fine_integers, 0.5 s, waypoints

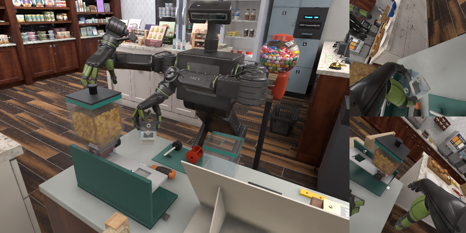R 484 -225 302, 0 0 -100, 100 0 0, 96, tips 15 -12 123, 21 106 124, 4 106 125, -13 107 122, -28 104 102. L 416 -73 142, 21 14 -97, -58 82 -1, 58, tips 16 -9 125, 24 -83 126, 7 -83 125, -9 -40 59, -21 -39 53. Base. Camera 1038 441 563, -77 -48 -43, -54 84 2
48420,-22511,30206,-22198,-22202,9,9600,1494,-1204,12306,2111,10565,12424,394,10633,12532,-1255,10668,12163,-2816,10436,10223,41639,-7278,14162,-8722,27536,1069,5847,1563,-928,12457,2354,-8273,12559,655,-8276,12538,-939,-3996,5853,-2096,-3923,5307,0,0,0

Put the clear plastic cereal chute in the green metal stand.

48444,-22492,30193,-22209,-22206,47,9600,1492,-1200,12307,2112,10562,12425,393,10631,12533,-1256,10665,12164,-2816,10434,10224,47304,70,19606,-5595,28288,798,4406,1623,-3250,12149,2249,-7021,12461,632,-7036,12322,-1040,-4099,5679,-2089,-4025,5129,-14,-17,-1
